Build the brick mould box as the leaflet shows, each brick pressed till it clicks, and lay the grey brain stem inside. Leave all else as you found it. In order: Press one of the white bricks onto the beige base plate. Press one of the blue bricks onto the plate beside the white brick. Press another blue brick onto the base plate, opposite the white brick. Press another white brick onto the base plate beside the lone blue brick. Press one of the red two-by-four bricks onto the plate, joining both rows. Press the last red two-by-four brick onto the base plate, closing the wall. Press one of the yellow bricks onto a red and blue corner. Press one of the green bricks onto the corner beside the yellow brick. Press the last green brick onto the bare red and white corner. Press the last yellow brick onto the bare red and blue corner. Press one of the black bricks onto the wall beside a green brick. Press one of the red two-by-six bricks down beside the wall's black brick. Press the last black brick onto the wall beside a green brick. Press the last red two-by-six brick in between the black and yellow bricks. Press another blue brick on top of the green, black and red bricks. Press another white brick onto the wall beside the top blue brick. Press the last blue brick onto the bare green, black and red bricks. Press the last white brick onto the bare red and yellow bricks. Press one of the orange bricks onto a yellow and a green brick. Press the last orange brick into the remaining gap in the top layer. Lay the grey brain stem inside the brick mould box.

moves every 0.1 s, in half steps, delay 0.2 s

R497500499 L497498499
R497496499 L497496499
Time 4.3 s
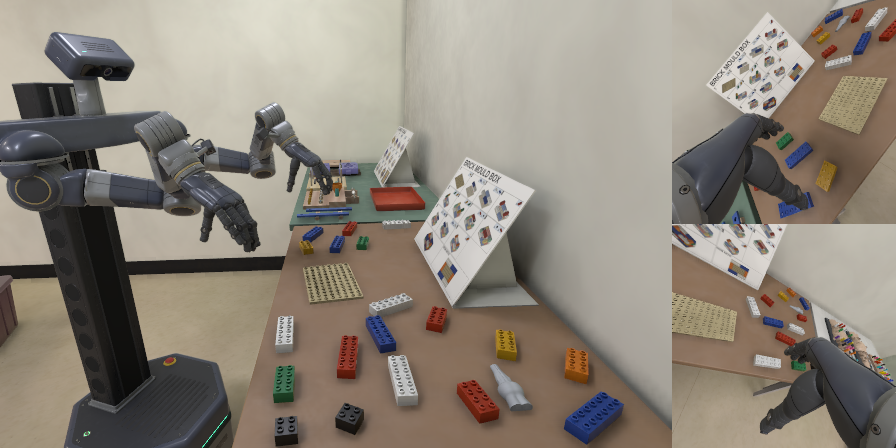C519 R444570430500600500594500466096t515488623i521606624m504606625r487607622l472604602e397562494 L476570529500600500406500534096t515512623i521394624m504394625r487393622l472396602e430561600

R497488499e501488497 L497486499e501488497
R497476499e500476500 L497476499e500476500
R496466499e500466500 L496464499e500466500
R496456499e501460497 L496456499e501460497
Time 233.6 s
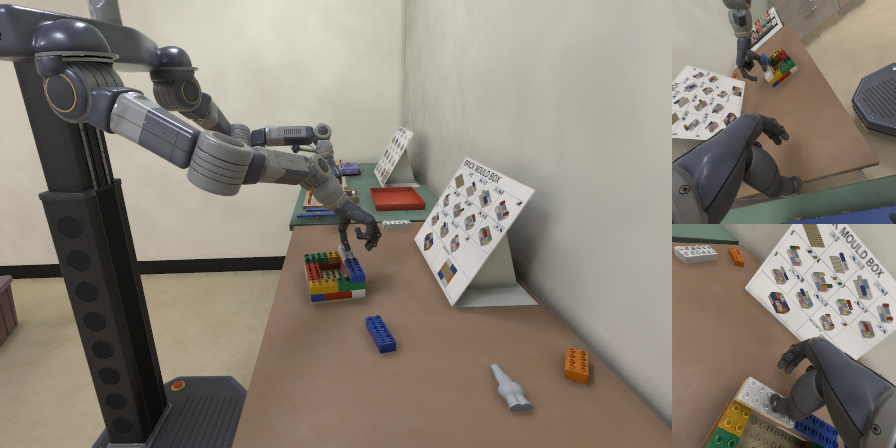C519 R511599489499600501599501516040t513519623i524574625m507574625r490540566l479539560e449530416 L487591584500600500479500598058t515490625i524417626m507417625r490460566l479461559e411540601

R495550492
R495538490t504501502e494512500
R495522490
R497504492498502494500t504499502
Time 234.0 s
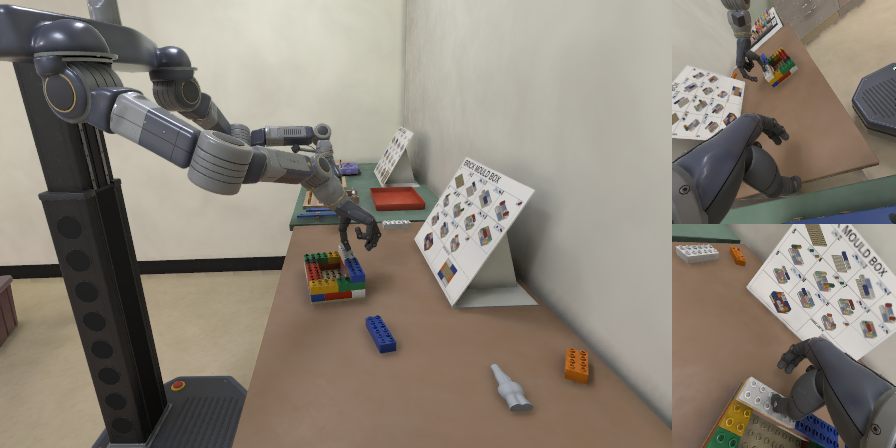C519 R511599489497600501599502516038t513521624i524574625m507574625r490540566l479539560e450529416 L487591584500600500479500598058t515490625i524417626m507417625r490460566l479461559e411540601

R498488494
R496486496
R494488498
Rt499500499
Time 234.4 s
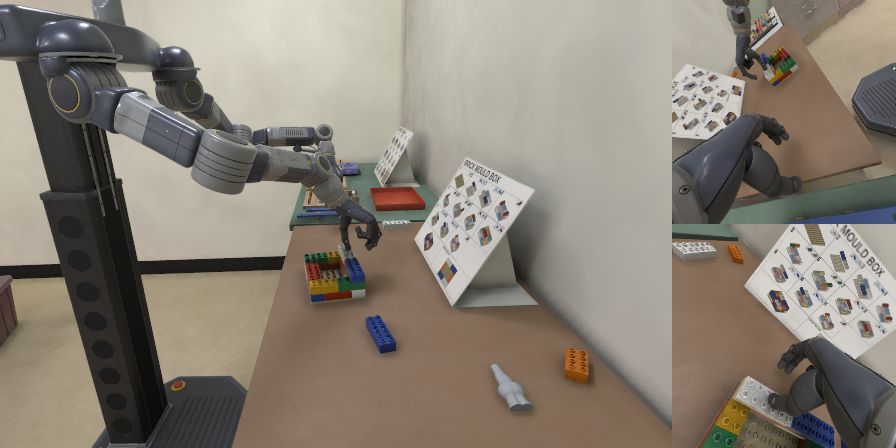C519 R511598488499600500599501515039t517520626i524574625m507574625r490540566l479539560e450529414 L488592584500600500479500598058t515490625i524417626m507417625r490460566l479461559e411540601

R498498498t498500499
R500498496t498498499i500502500m500502500
R501490488t499490499i500510500m500510500
R502482474
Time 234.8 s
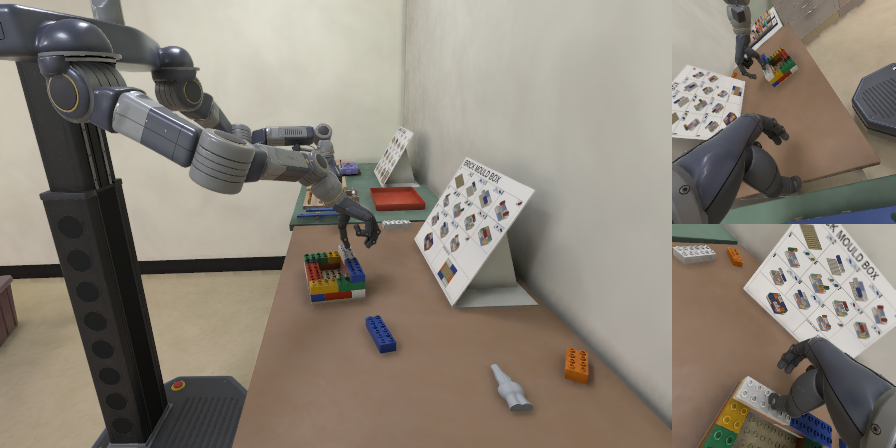C519 R511597488500600500599500516041t515519625i524575625m507575625r490540566l479539560e450529414 L488592584500600500479500598058t515490625i524417626m507417625r490460566l479461559e411540601

R504484440t500493500e487486453
R507492405500498500500e473486432
R508496389500496500500e463488424
R510498387e459488429
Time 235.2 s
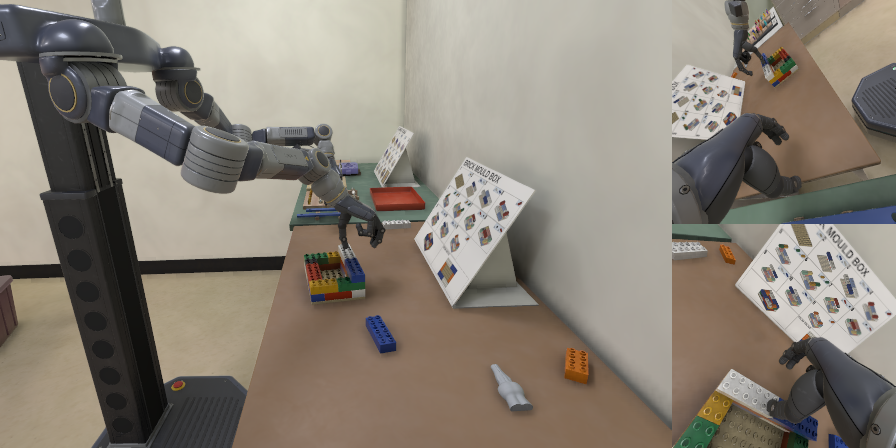C519 R513594472500600500599500516059t515510624i524583625m507584625r490540566l479539560e446526404 L488591584500600500479500598058t515490625i524417626m507417625r490460566l479461559e410540601

R510500387500498500500e460486437
R510500389500498500500e460484445
R509500393500498500500e460484451
R509504397500496500500e465484458
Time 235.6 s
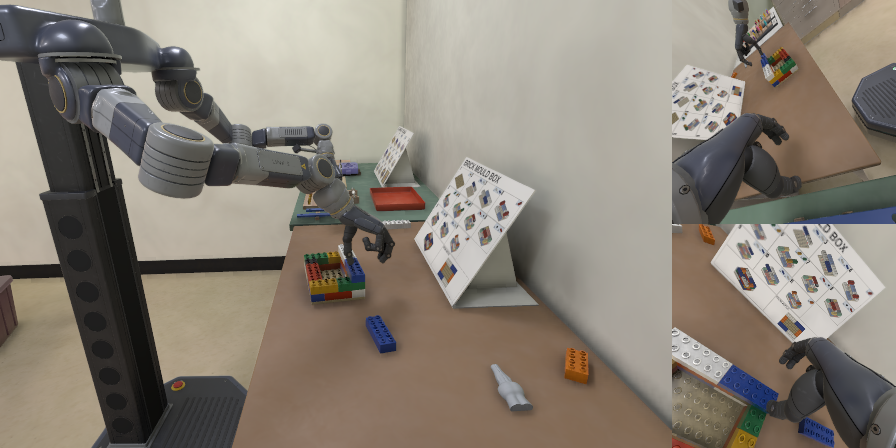C519 R515594451500600500598500518059t515510625i524583625m507584625r490540566l479539560e437523389 L488591584500600500479500598058t515490625i524417626m507417625r490460566l479461559e411540601

R509508401e470488468
R510510407e474492476
R506518415500498500500e481498483
R505524423
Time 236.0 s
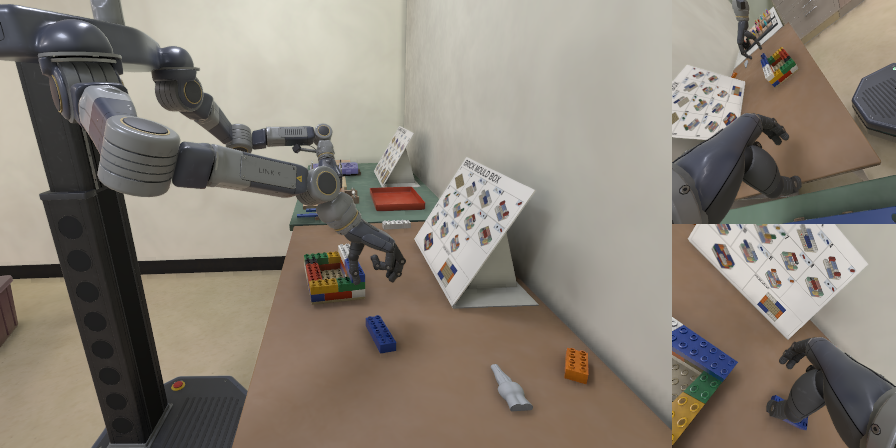C519 R517596427500600500598500520059t515510625i524583625m507584625r490540566l479539560e429520382 L488591584500600500479500598058t515490625i524417626m507417625r490460566l479461559e411540601

R506532437
R503538456
R500534474
R499526490
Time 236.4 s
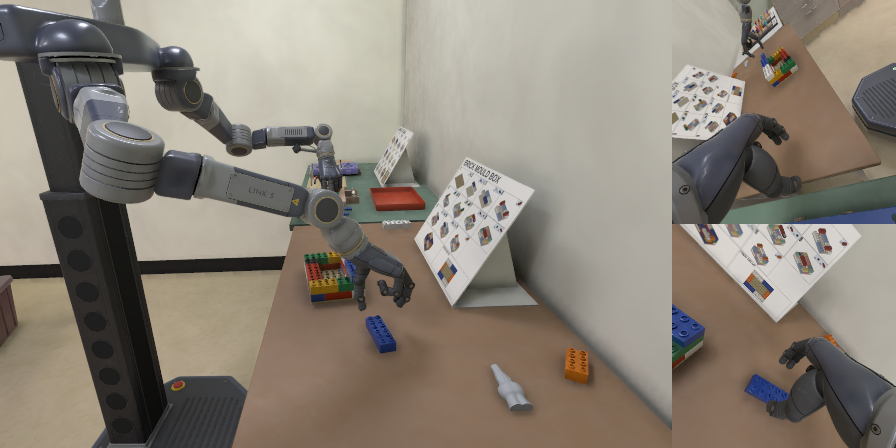C519 R518604415500600500598500521059t515510625i524583625m507584625r490540566l479539560e426523380 L488591584500600500479500598058t515490625i524417626m507417625r490460566l479461559e411540601

R498512498
R498502500
hold
hold
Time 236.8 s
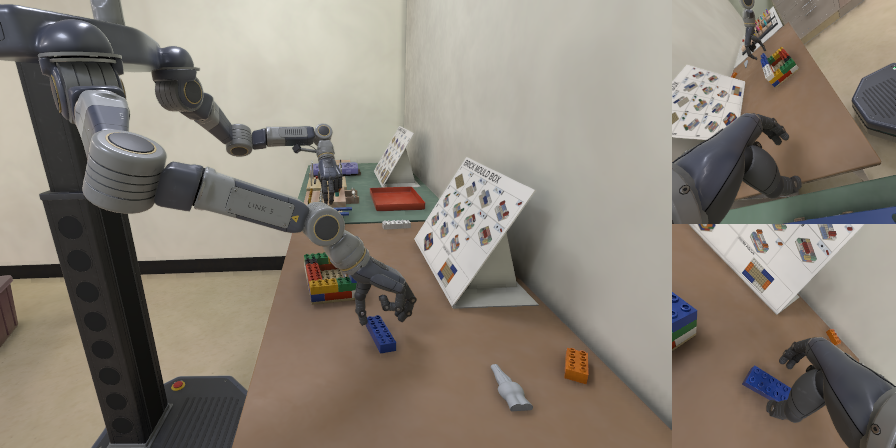C519 R519606414500600500598500521059t515510625i524583625m507584625r490540566l479539560e426526381 L488592584500600500479500598058t515490625i524417626m507417625r490460566l479461559e411540601

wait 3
R498498502
hold
R498498502500498500500
R498500500
hold
R496504498t500510500i500491500m500492500
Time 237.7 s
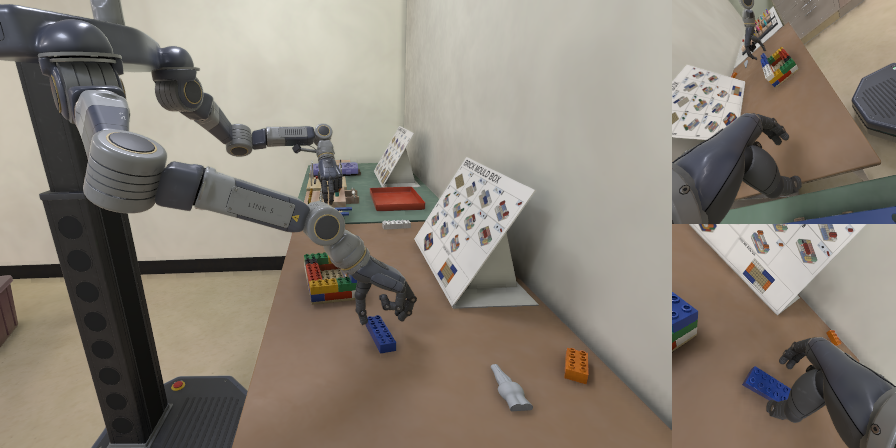C519 R519607415500600500598500522059t515510625i524583625m507584625r490540566l479539560e426526381 L488592584500600500479500598058t515490625i524417626m507417625r490460566l479461559e411540601

R494514496t500514500i500488500m500488500
R492524495t500513500i500488500m500488500e502510506
R494528496t500511500i500489500m500488500e505510508
R496524498500498500500t500507498i499496499m499496499
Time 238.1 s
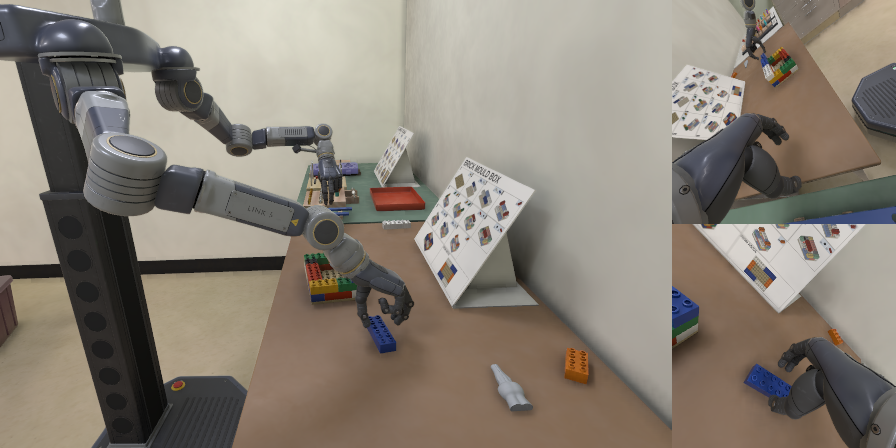C519 R518610414500600500598500522034t515523625i524571625m507572625r490540566l479539560e426527382 L488592584500600500479500598058t515490625i524417626m507417625r490460566l479461559e411540601

R496518498t500501500i500497500m500497500
R496512500t501508498i499496499m499496499
Rt502520495i499489498m500489497r500500497l500500498
R498502500t503533488i498483495m499484494
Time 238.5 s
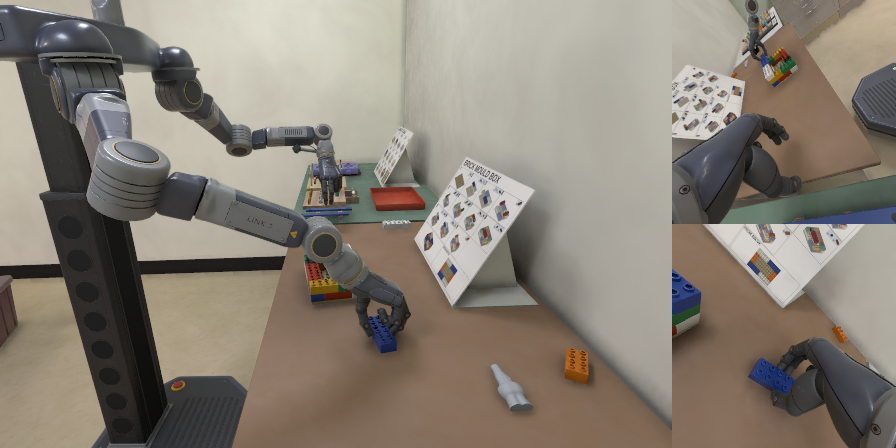C519 R518614414500600500597500522028t515525624i524568625m506568625r490540566l479539559e426529383 L488592584500600500479500598058t515490625i524417626m507417625r490460566l479461559e411540601

Rt503532488i498485495r500500497l501500497
Rt503529490i498485496m499486495r500500497l501501497
Rt503527491i498487496m500487495
Rt502524492i499488497m500488496r500500497l500500498
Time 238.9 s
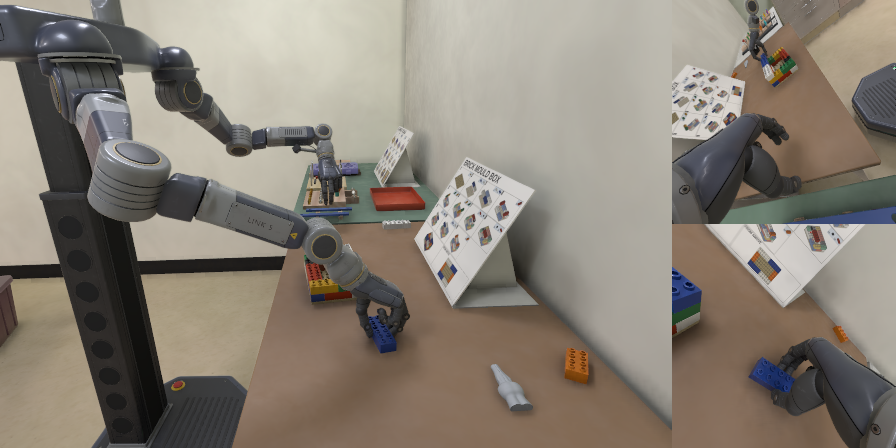C519 R518614414500600500597500522026t515526624i523567625m506567625r490540562l479539556e426529383 L488592584500600500479500598058t515490625i524417626m507417625r490460566l479461559e411540601

Rt502522493i499489497m500490496r500500497l500500498
Rt502519495i499491498m499491497l500500498
Rt501517495m499492497r500501497l500501498
Rt501516495i499492498l500501498
Rt501515496m500493498
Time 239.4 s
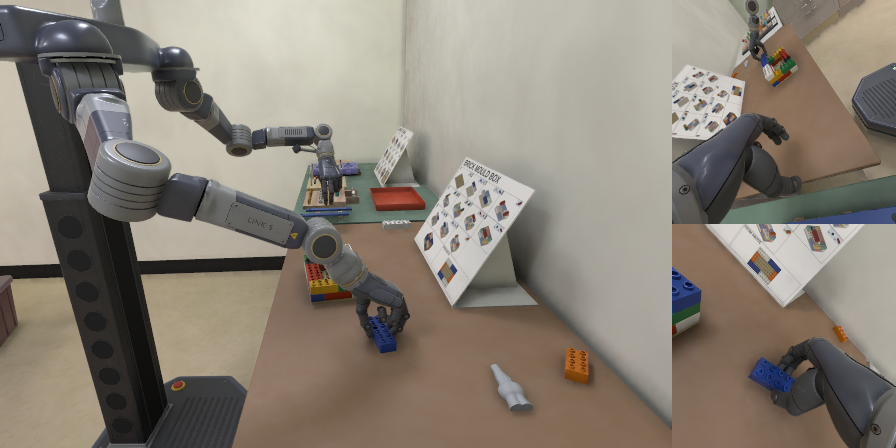C519 R518614414500600500597500522027t515526624i523567625m506567625r490541557l478541552e426529383 L488592584500600500479500598058t515490625i524417626m507417625r490460566l479461559e411540601

Rt501516496r500501499l500501499
R496496500t502521494i499491497m500491497l500501499
R496488500i499490498r500501499
R498470500r499501499
R496450504
R489440515
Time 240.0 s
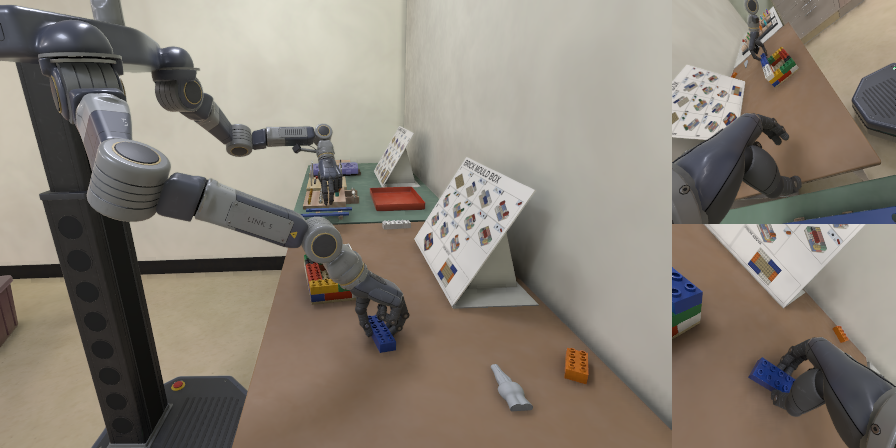C519 R517612414500600500597500522027t515526624i524567625m507567625r490542556l478542551e425528382 L488592584500600500479500598058t515490625i524417626m507417625r490460566l479461559e411540601

R484438525500502500500t501519495r500501500e495462482
R475442542e499464486
R466452556e497476490
R459464571500502500500t502518495i499492497m499492497e500494498
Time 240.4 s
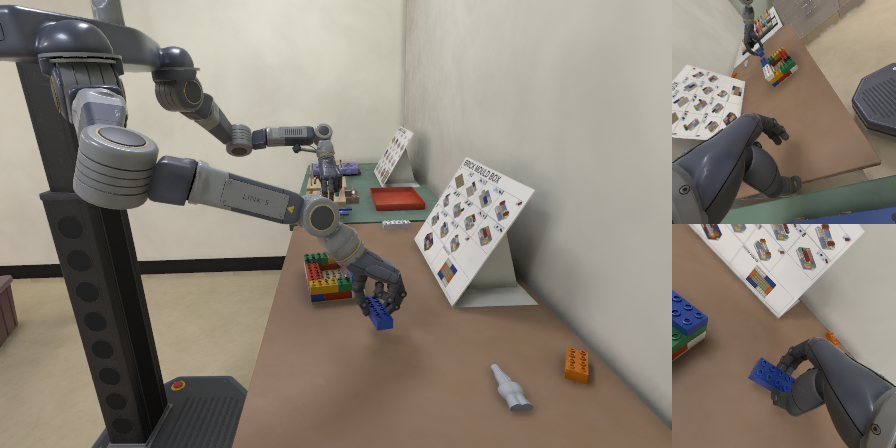C519 R514598419500600500598500521027t514526624i524567626m507567625r490543556l478542551e424520378 L488591584500600500479500598058t515490625i524417626m507417625r490460566l479461559e411540601

R456474581t502517495e504508506
R450486592500502500500t502517496i499492498e509518511
R446494596502504500500t502518495e513528519
R445498598t502521494i499490497m500490496
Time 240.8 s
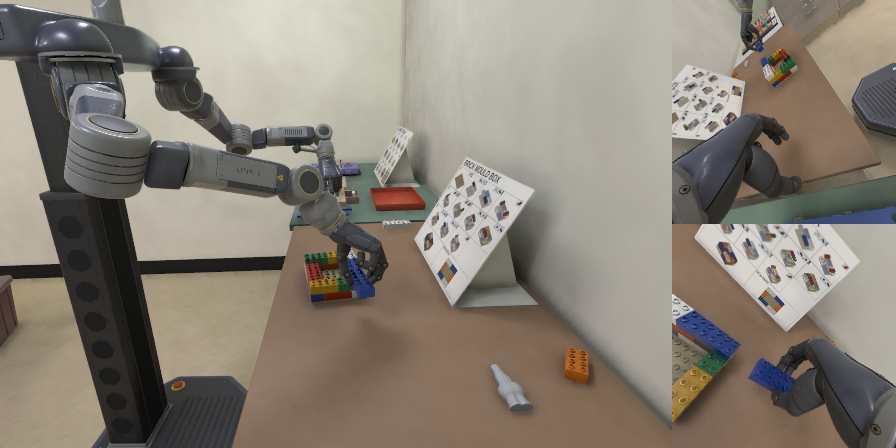C519 R506593434500600500598500520027t514526624i524567625m506567625r490543556l478542551e424521378 L488592584500600500479500598058t515490625i524417626m507417625r490460566l479461559e411540601

R445500598500502502500i499490497
R445500598500502502500t502520494e531534542
R445500596500502500500m500491497e533532548
R445500596500502500500e536532554
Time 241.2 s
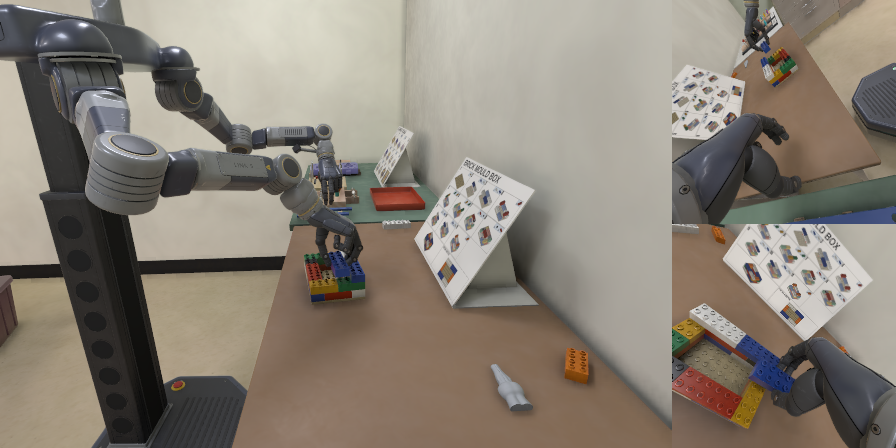C519 R493592459500600500598500518026t515526624i524567625m506567625r490543556l478542551e429529385 L488591584500600500479500598058t515490625i524417626m507417625r490460566l479461559e411540601

R445500596500504500500e538534563
R452512582e530534560
R466534558e515532549
R480540531e504524532
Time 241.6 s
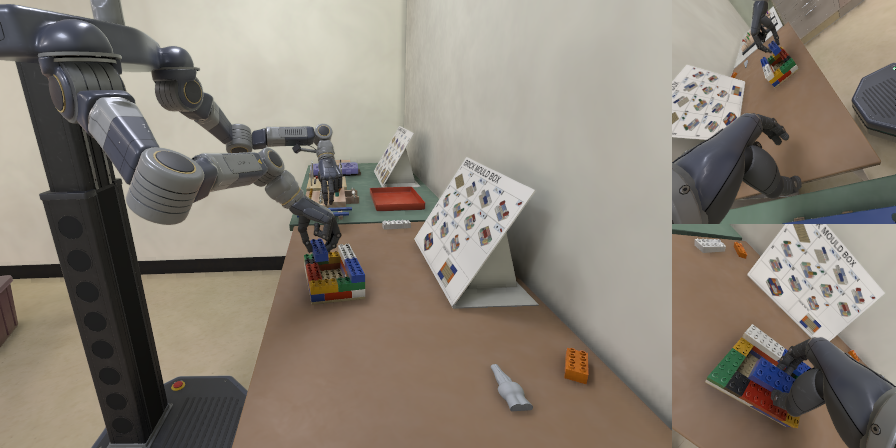C519 R483593477500600500599500516026t515526624i524567625m507567625r490543556l478542551e436537398 L488592584500600500479500598058t515490625i524417626m507417625r490460566l479461559e411540601

R489530513
R496518500
hold
hold
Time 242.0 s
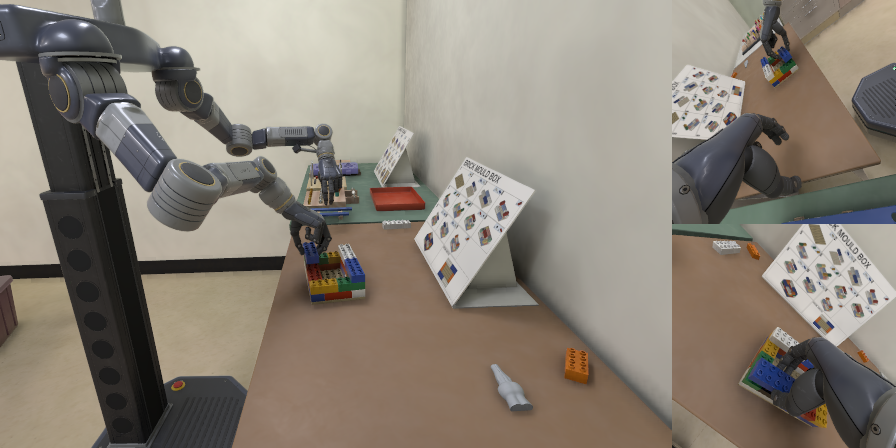C519 R480600483500600500599500516026t515526624i524567625m507567625r490543556l478542551e436541402 L488592584500600500479500598058t515490625i524417626m507417625r490460566l479461559e411540601

hold
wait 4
R500502498502502498500
R500506496502504498500
R498510496
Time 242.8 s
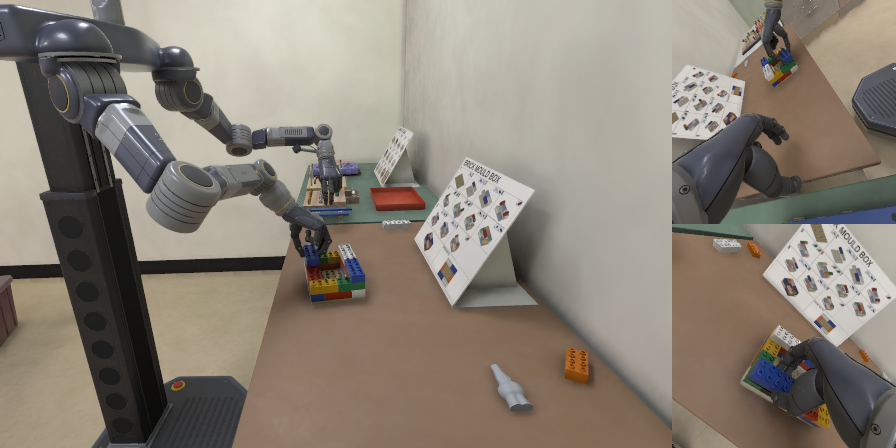C519 R480601483501600500599499515026t515526624i524567625m507567625r490543556l478542551e436541402 L488592584500600500479500598058t515490625i524417626m507417625r490460566l479461559e411540601

R498510498500502500500
hold
hold
R498506498500500500500
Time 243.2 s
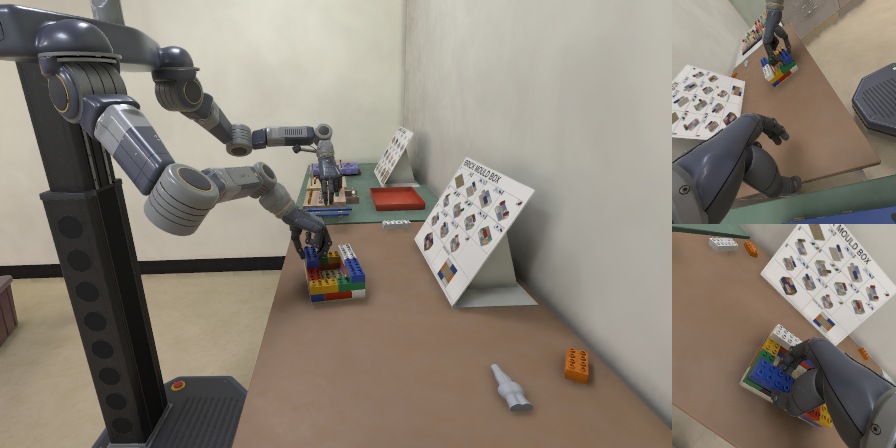C519 R480602483501600501599499513026t514526624i524567625m507567625r490543556l478542551e435542402 L488591584500600500479500598058t515490625i524417626m507417625r490460566l479461559e411540601

Rt504520494m499490496
hold
R496502498
R496498498502500500500t503522494
R496498500i498490497
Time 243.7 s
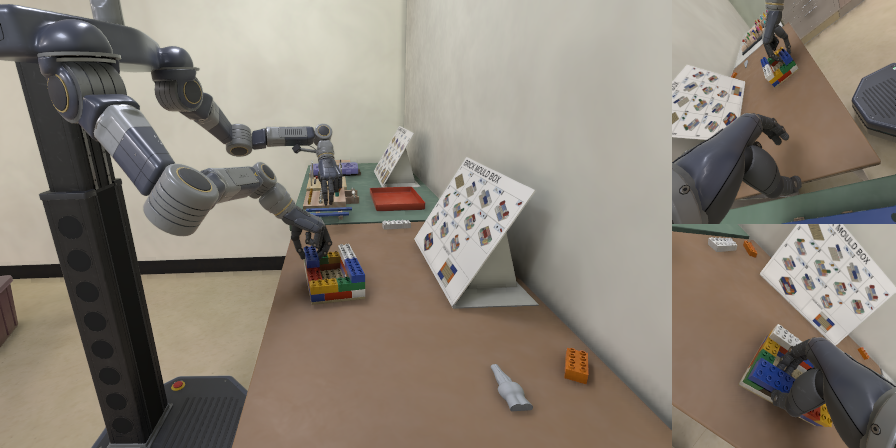C519 R480602483501600501599499513026t515526624i524567625m507567625r490543556l478542551e435542402 L488592584500600500479500598058t515490625i524417626m507417625r490460566l479461559e411540601

hold
R496500500
R496502500
R498504500
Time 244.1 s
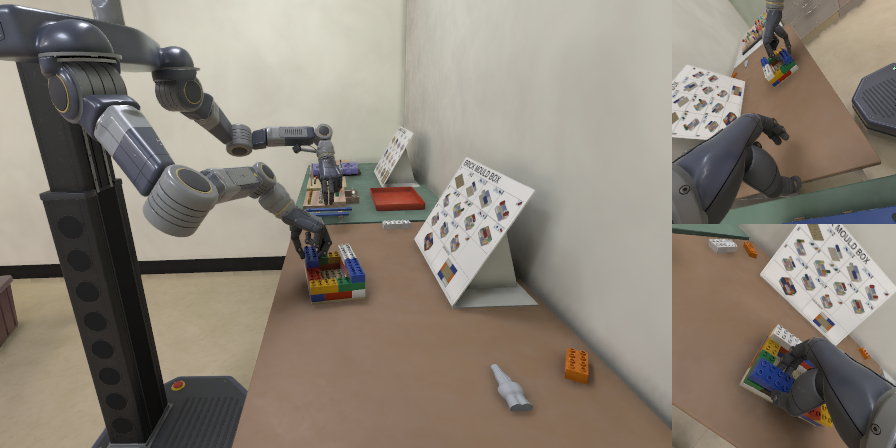C519 R480602483501600501599499513026t515526624i523567625m506567625r490543556l478542551e434542402 L488592584500600500479500598058t515490625i524417626m507417625r490460566l479461559e411540601

R498508498
hold
hold
R498502498502500500500
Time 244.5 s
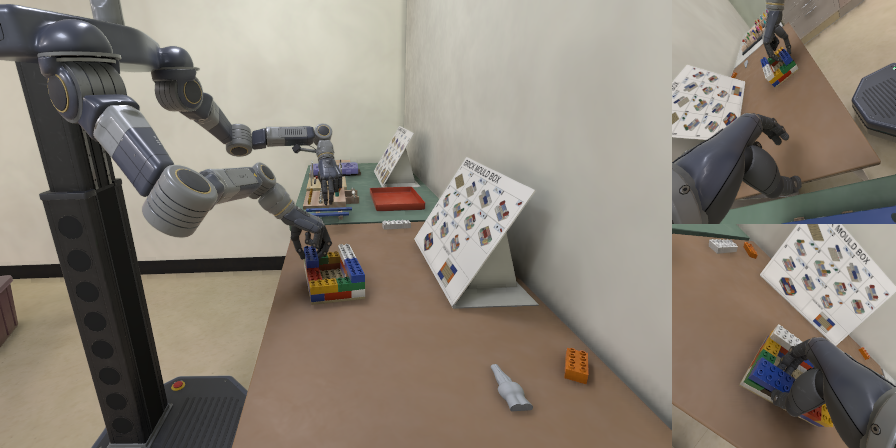C519 R480602483501600502599498513026t515526624i523567625m506567625r490543556l478542551e434542402 L488592584500600500479500598058t515490625i524417626m507417625r490460566l479461559e411540601

R496498498
R496496498502498498500
R498498498500496498500
R498500498500498500500
